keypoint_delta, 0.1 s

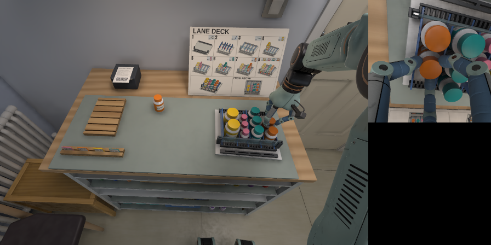R 332 553 411, -7 99 -12, -92 -2 39, 28, tips 0 -20 146, 20 12 146, -19 12 146. Base. Head 3 54. Camera 1512, 0 81 59, 100 0 0

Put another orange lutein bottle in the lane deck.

R500502500487499506513500495t500501499i499499499m502499499 B500500500
